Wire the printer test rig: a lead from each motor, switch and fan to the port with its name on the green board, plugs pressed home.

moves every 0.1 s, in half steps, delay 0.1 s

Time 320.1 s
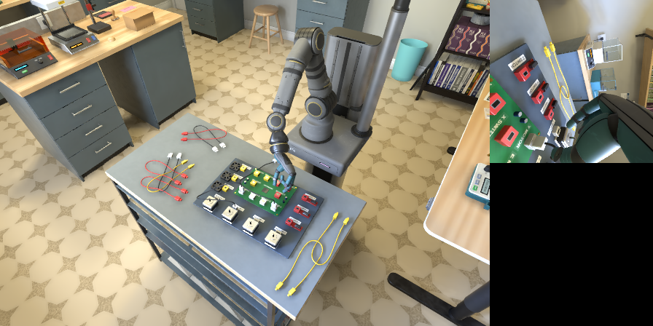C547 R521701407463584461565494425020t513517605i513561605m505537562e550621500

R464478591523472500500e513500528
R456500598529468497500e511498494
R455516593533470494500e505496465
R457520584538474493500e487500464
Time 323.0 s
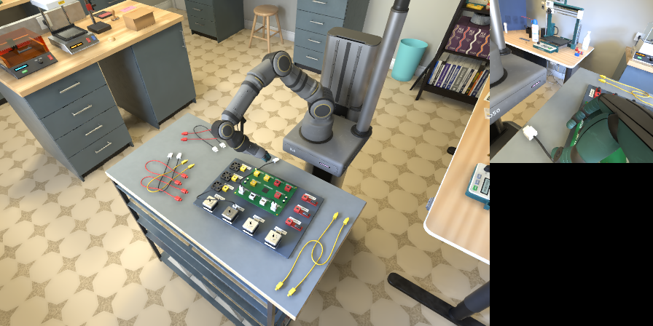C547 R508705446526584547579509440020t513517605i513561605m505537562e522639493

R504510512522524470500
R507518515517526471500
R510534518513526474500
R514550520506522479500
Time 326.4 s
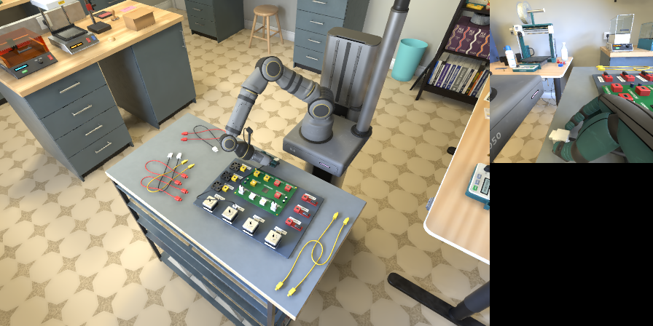C547 R520724457558568545562500421010t514524605i513556606m505537562e516645499

Rt499505500i500493500
Rt499506499i500492499
Rt499505498i500492497
Rt500510496i501488495m500500498
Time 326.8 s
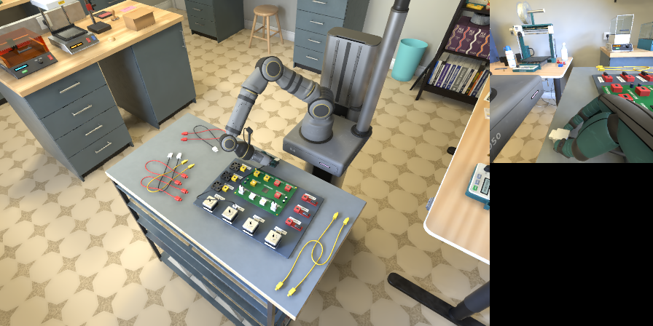C547 R520724457558568545562500421006t514526605i513554607m505537562e516645499

Rt500514495i502484494m500500497
R500496500
R499484498m500500497
R500466490t501514495m500500497
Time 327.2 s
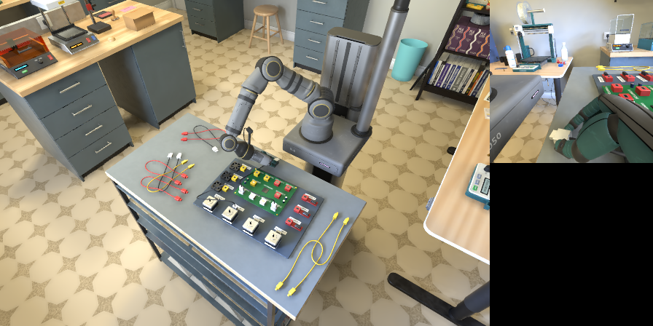C547 R520724457558568545562500421005t513527604i513552605m505537559e516645499

R498450481t501510497i502490497
R498448476t501507498i501494498m500500497
R497454477
R497470484m500500498
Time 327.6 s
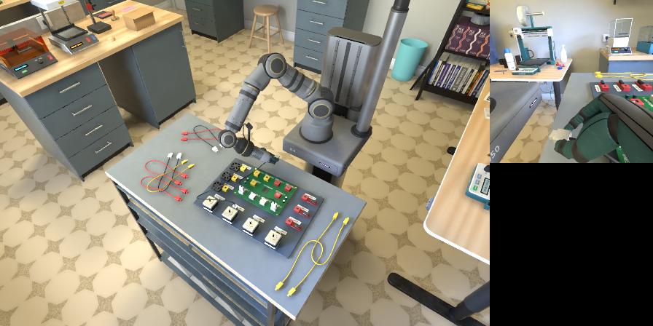C547 R520715453557568545562500421006t513526604i513553606m506537556e519641498

hold
hold
hold
R497488490497498505500
R494472479490498510500
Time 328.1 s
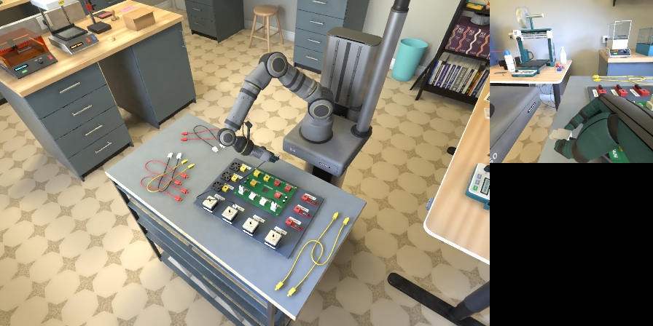C547 R520713452558568545562500421006t513526604i513553605m506537555e520641498

R490448459482494519500
R486436447477492526500
R484438436474490531500
R481448433471490534500e525478493
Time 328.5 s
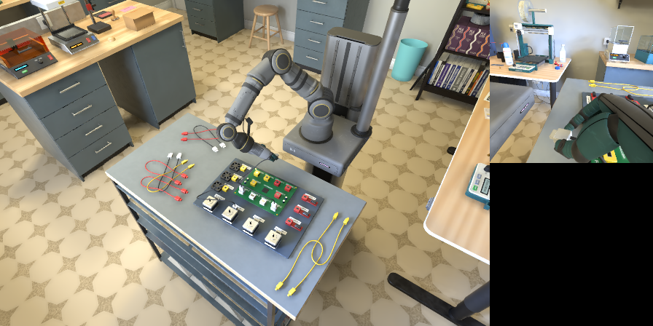C547 R518706446549577540564499423006t513526604i513553605m506537555e524637497

R481460433470490532500
R481464433470488532500i501492498
R481468433468490531500t500509498i501490498
R481468433467490532500t501510497i502489497m500501499
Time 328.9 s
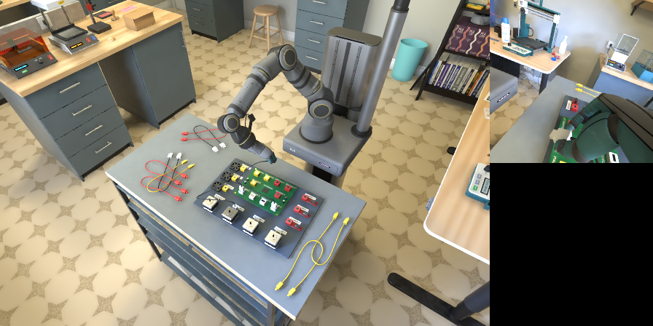C547 R514699434529591528569500428006t514526604i513553605m506537555e527633495

R481472433466490531500t501512496i502488496
R481474433466490531500t501513496i502487495m500501498
R480480434467490529500t501514495i502486495
R481486435467490529500
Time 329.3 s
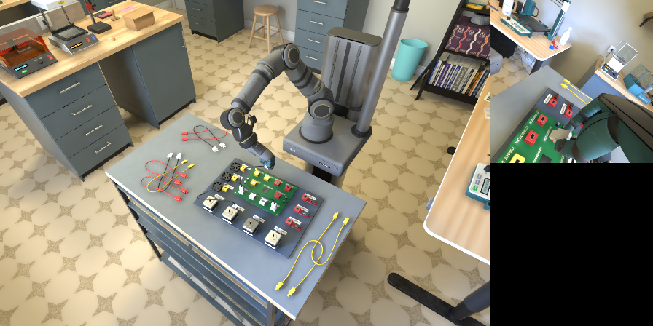C547 R510694421510599509574499433006t514527604i513552606m506538554e530632494

R481492435467488529500
R483496434464488529500t501514496
R480498434463490527500
R478502435463490527500
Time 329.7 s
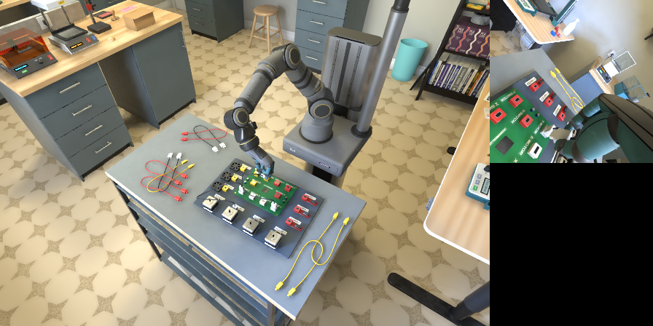C547 R506692409492599489579500438005t514527604i513552605m506538553e529632492

R478508435463490527500
R480518437462490526500
R481540435463490525500
R482562440465490523500
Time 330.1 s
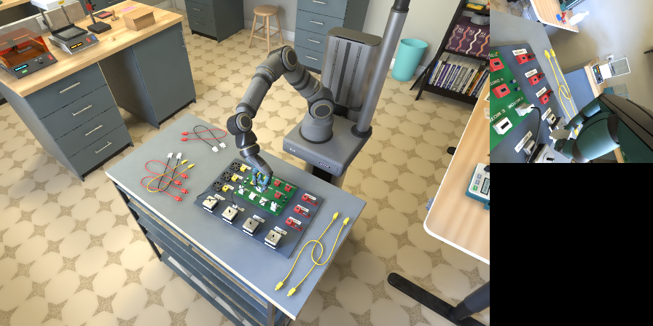C547 R502693396478592466582499443006t514527605i513552605m506538553e526634492

R484578451471492518500
R489580468479496512500
R495566484489498506500
R498548494
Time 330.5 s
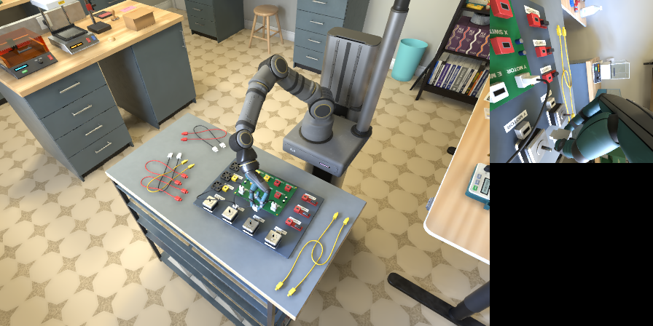C547 R499705387470581449585499448006t514527605i513552605m506538553e518642491

R502526499t500512496i502488496
R501512502t500508498i501492498
Rt500507498i501493498m500500501
R498500501
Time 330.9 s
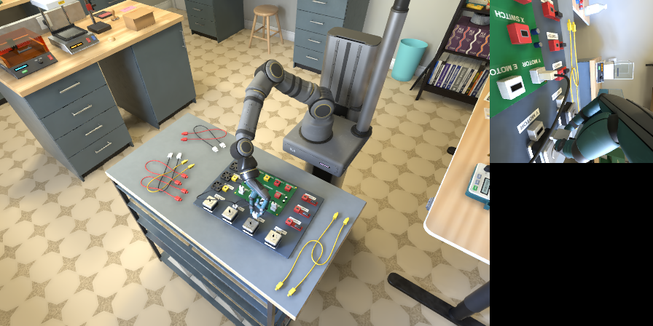C547 R499711386469580448585499448006t513527605i513552606m506538553e516646491

Rt500507498m500499502
hold
R500500500
R500504500499502498500
R500508500497506497500
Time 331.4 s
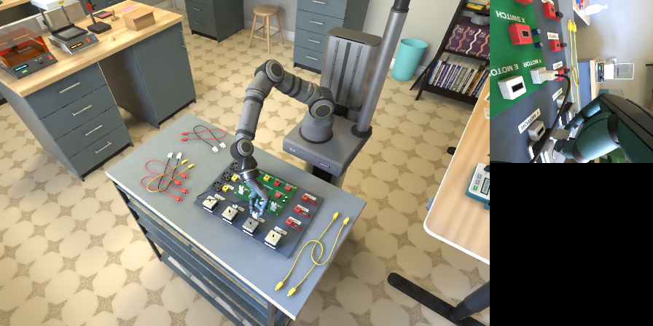C547 R499711386469580448585499448006t513526605i513553606m506537554e516646491

R498514501496508495500
R498518501498508494500
R500518500499506496500
R499516498
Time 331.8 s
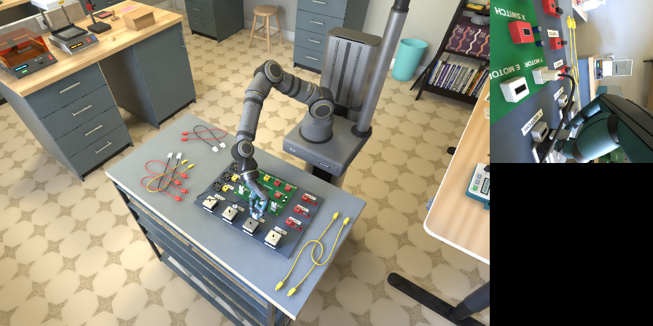C547 R499713386469579448583496445006t513526605i513553606m506537554e515647491

R500512500
R498510501
R500506500
R500504500
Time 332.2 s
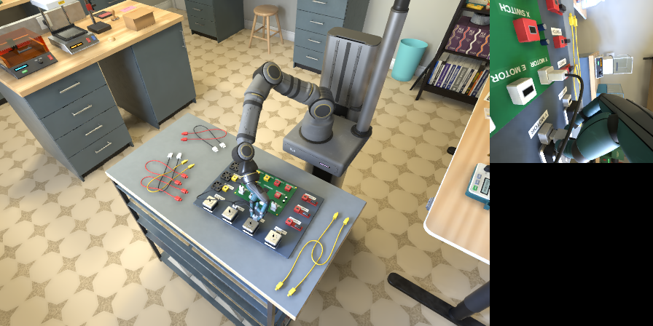C547 R499716386469580448583495444006t513526605i513553606m506537554e514648491

hold
Ri501492498
Rt501509497i502490497
Rt501510497i502489497m500501499
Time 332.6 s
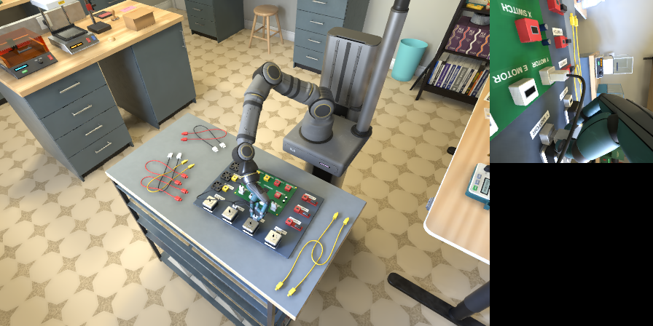C547 R499716386469580448582495444006t513527604i513553606m506537554e514648491

Rt501512496i502488496
Rt501515495i502484494
R499502498499502498500t502521492i503478491
R499504498497504497500t502518494i503481493m500500499
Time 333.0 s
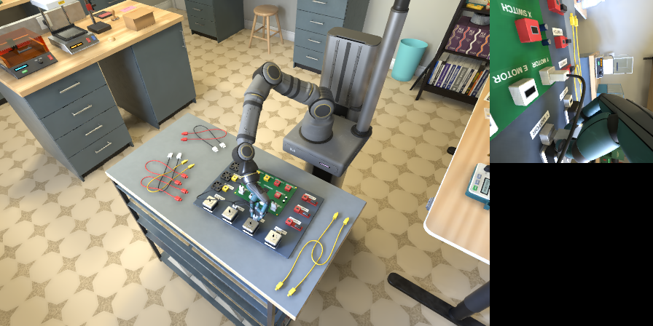C547 R499716386469580448582495444005t513527604i513552605m506538554e514648491

R499504498497504497500t502516495i501483494
R498506501497504497500t504517494i497480492
Rt506520493i503478491
Rt505521492
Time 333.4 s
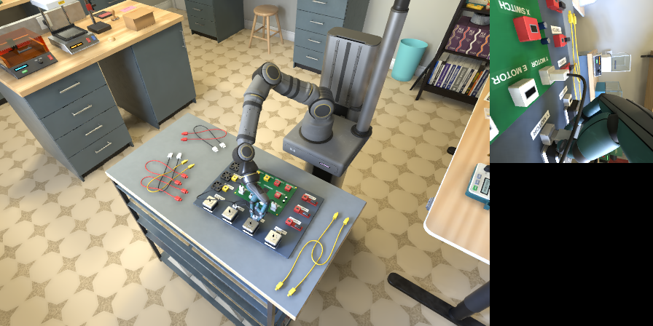C547 R499717386469579448581493442005t511528604i513552606m506538553e513649492

hold
hold
hold
R497504500496508495500
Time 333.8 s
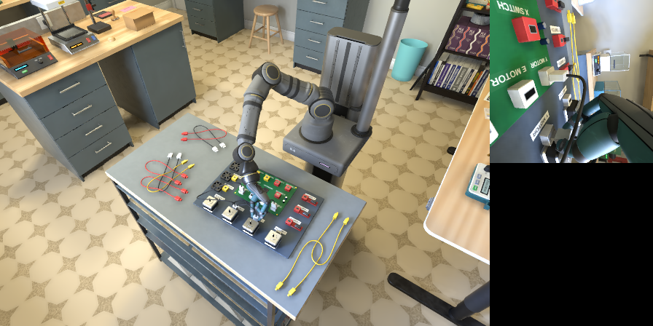C547 R499716386469579447581493441004t512528604i516552606m506538553e513649492

R497506500493518488500t506521492i501478490
R497508500489524483500
R498510501489524483500t503521492i502477490
R500510500490518488500
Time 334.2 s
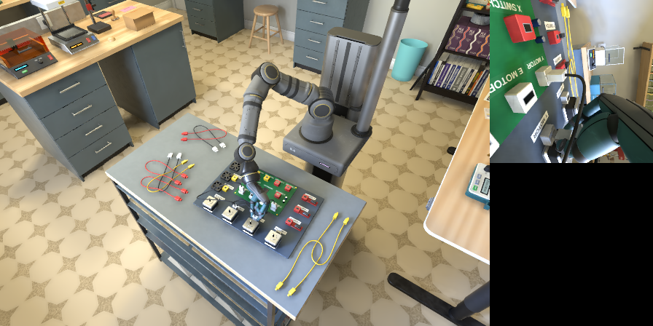C547 R499717386469579447575486435005t512527604i513552605m506538553e512651495

R500510500494512492500
R499508498496506495500
hold
hold
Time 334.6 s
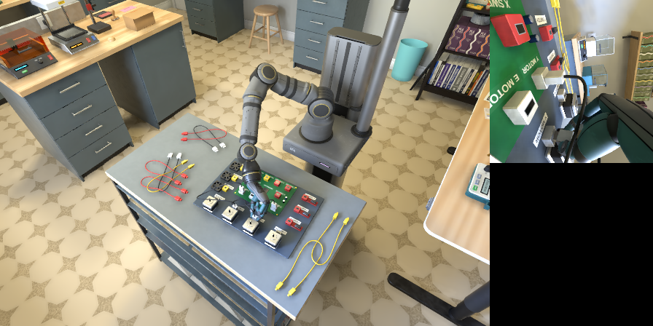C547 R499717386469578446568478430004t509528604i513552605m506538553e511654498

Rt506523491i504476490
R497508497i505476489
R497508497499500498500t507524490i505475489
R496508498
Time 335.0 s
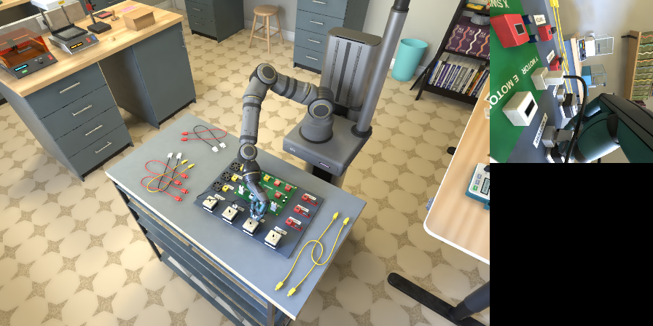C547 R499717386469578446568478430004t508528604i514552606m506538553e511654498

R497506500497504500500
R499506498499516498500
R499508498499524498500
R499508498500510500500
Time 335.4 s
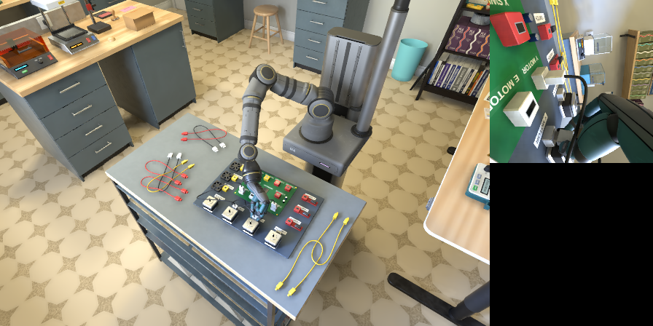C547 R499717386467578446564476427004t508528604i513552606m506538553e510654499

R497508500500486500500
R494506499500466500500
R494508499500464500500
R496508498500486500500
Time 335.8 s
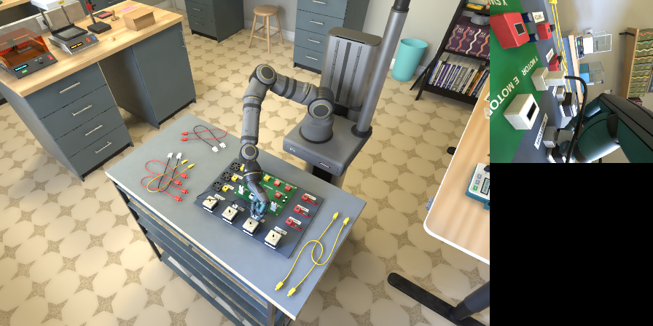C547 R499718386472577443570476433004t507528604i513552606m506538553e509657499

R499508498502512499500
R499508498503520500500
R499508498
hold
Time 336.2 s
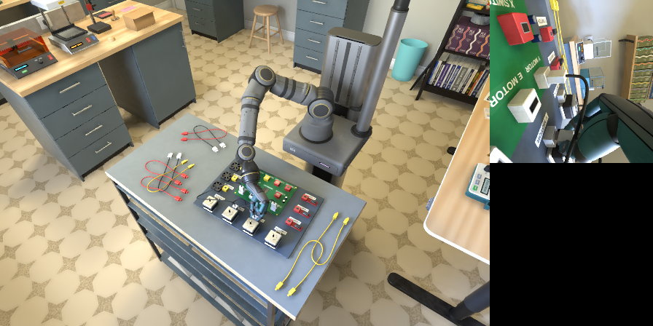C547 R499718386470578444568476430004t508529604i513552606m506538553e510655499

R499508498500500500500
hold
hold
Rt508527488i506471486
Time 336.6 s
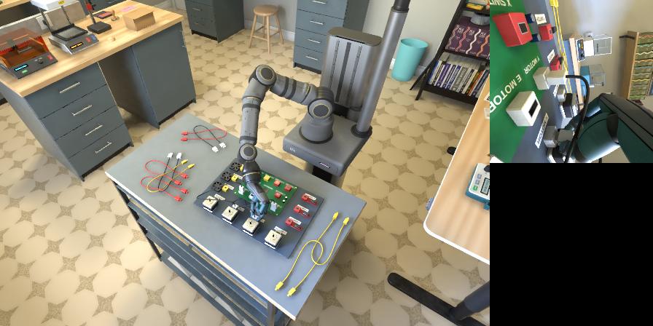C547 R499718386470577444567476430004t507529604i513552606m506538553e510656499

Rt509532484i507466481
Rt509533483i507465480
R496506498
hold
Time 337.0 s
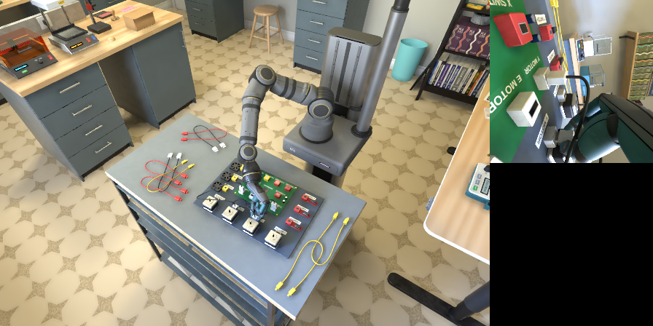C547 R499718386470577444567476430003t507529603i513552606m506538553e510656499

R496508498499506498500
R496510501499510498500
R496512501497514497500
R496512501499514498500
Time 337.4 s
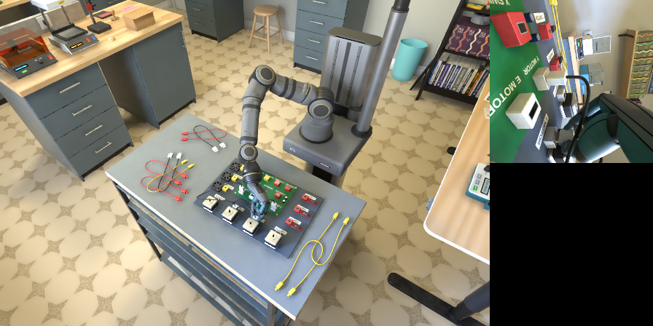C547 R499718386469577445565475429002t505530603i514552606m506538553e509656500

R494512499
R494512499
R493514501
R493514501
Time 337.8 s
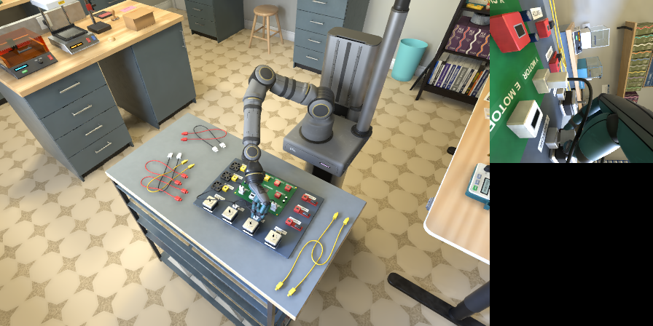C547 R499719386466577446561474425001t503532602i514552606m506538553e509657501

R493514501
R497500500500500500500i506464479
R494500499
hold
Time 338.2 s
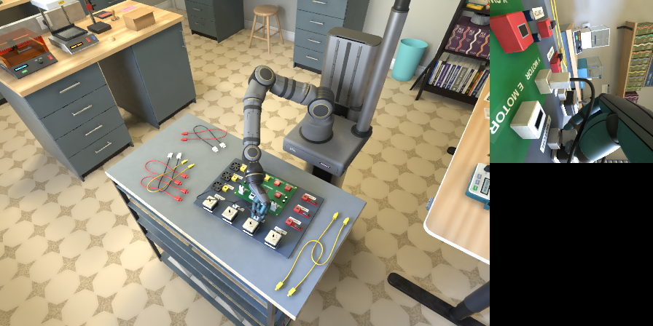C547 R500719386466577445561474425000t502533601i514553606m506538553e509657501

hold
hold
hold
R490502500507494505500
R490502500510486510500
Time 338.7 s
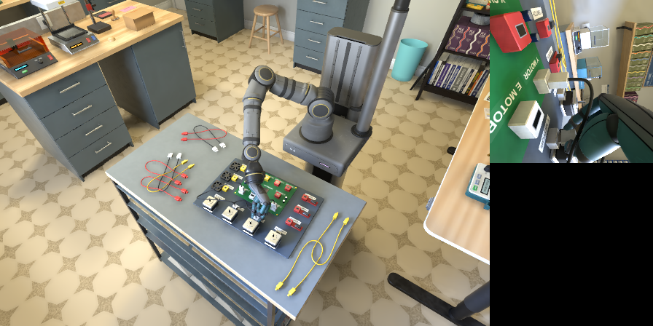C547 R500719386467577445561473425000t502533602i514553606m506538553e509657501

R490502500513480513500
R492502499513478513500
R492502499514478514500
R492502499514476514500
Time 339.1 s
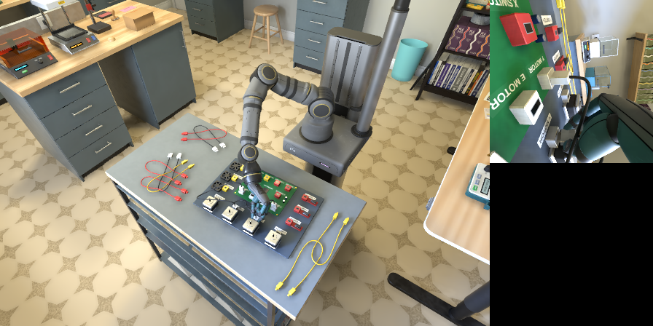C547 R499719386468578447571483432001t504532602i514553606m506538553e511653497

R492504499514476514500
R492504499513478513500
R492504499509486511500
R492506499505492506500
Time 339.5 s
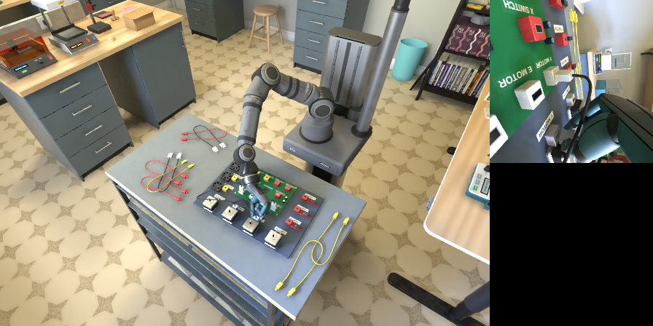C547 R499718386469580448581494441002t507532603i513554606m506538553e513650492

hold
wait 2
Rt508526488i506466483
R493506498t507522490i505470486
Rt507519492i504472488
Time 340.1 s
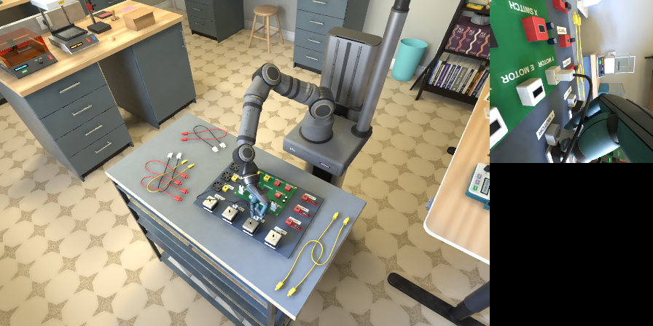C547 R499718386468580449582496443002t508531603i513554606m506538553e513650491

R494504499t507517494i504474490
R494502499t506516495i503476491
R494502499t506515495i503477491
R494500499i501478492
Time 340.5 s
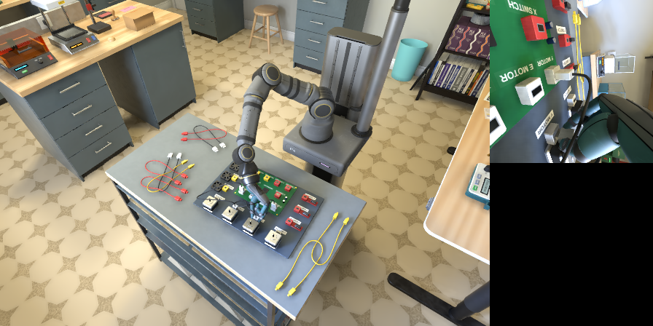C547 R499718386468580449582496443000t509532603i523552606m506538553e513650491

R494496499t504513496i493482493
R496490501t504511496i492485494
R495484497
R492480493
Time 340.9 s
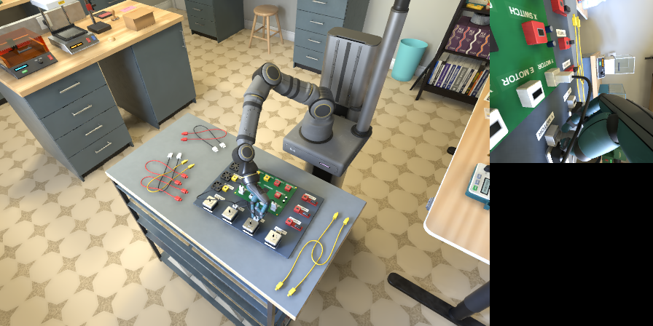C547 R499717387469580449583496444000t508532603i516551606m506538553e513649491

R493488495t505511496
hold
R493494495
hold
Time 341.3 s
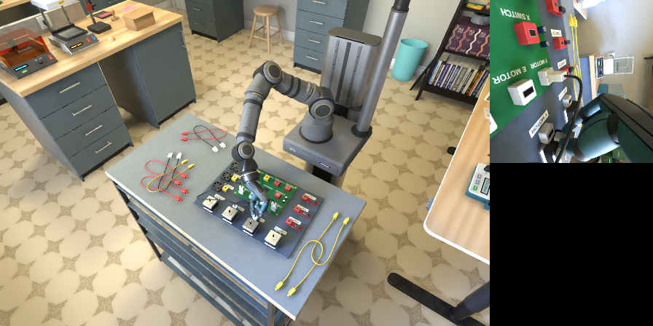C547 R499715387469580449582496444000t511532604i515551606m506538553e514648492

hold
Rt502509497i500488496
R494500492t501503499i500496499
R495500491t500499500i500501500
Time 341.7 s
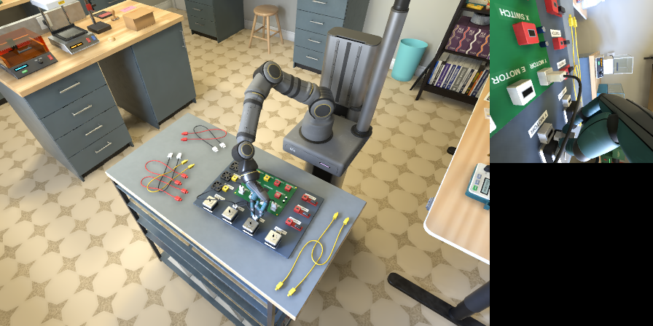C547 R499715386469580449582496444001t511531604i515551606m506538553e514648492

R494500489t500499500i500502500
R494500489t500499500i500503500
Rt500499500i499505501
Rt500498500i499506501
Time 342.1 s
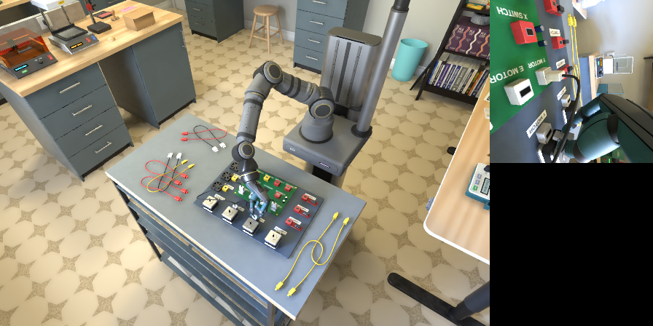C547 R499714386469580449582496443003t510528604i516550605m506538553e514648491

Ri499507501
Ri499508501
Rt501500500
Rt501500500i499501500m500499503
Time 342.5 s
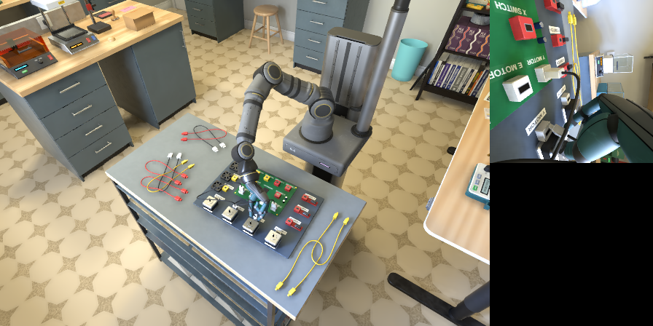C547 R498715385468580449582496443008t510527604i515557606m506538553e514648491

Ri499498499m500499504
Rt501499500i499497499m500499505
hold
hold
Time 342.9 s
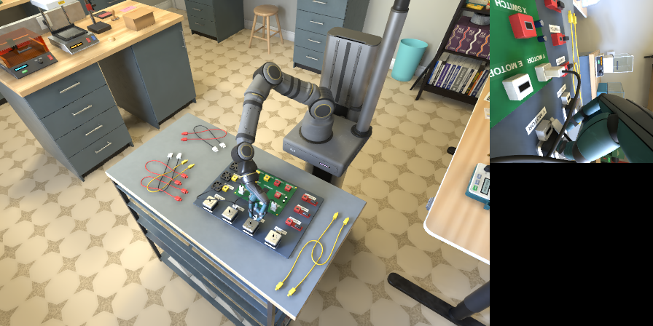C547 R498715385468580449582496443007t511526604i514555605m506537557e514648491

hold
R500500500
hold
R500498500
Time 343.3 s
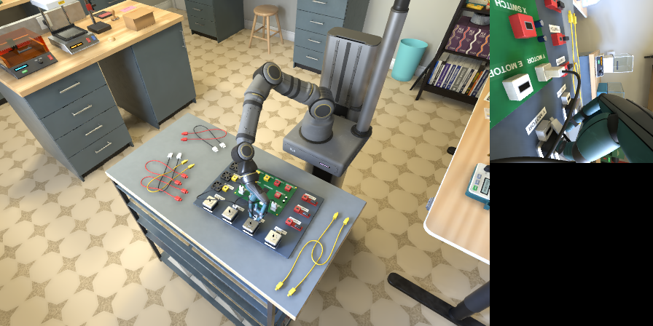C547 R498715385468580449582496443007t512526604i514555605m506537558e514648491

R501494502
R503488503m500500501
R503480507m500500502
R506474511t501499500i499499500m500499503
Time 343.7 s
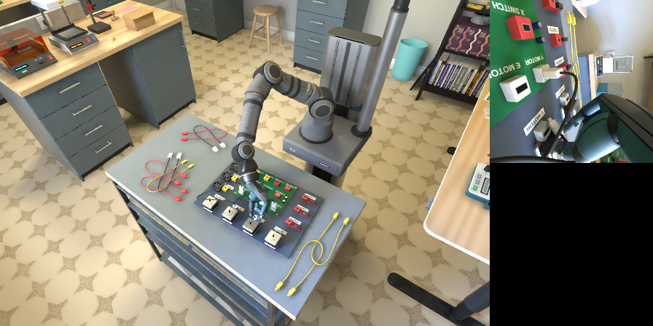C547 R499713385468580449582496443007t512526604i514555605m506537559e515647491

R507472512
R506474511m500500502
R503478507
R502484506
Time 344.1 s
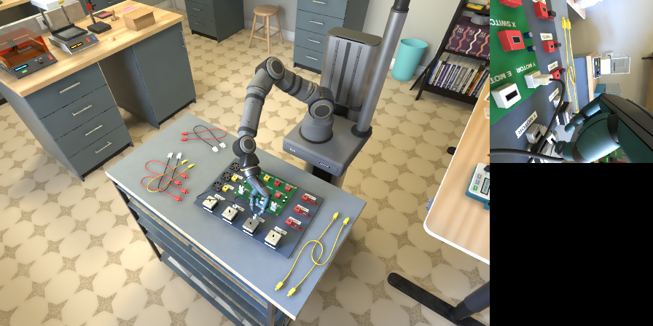C547 R500709387468580449582496443007t513525604i513554605m506536561e517644494

Rm499501501
hold
hold
R500490503t500497501i500502500
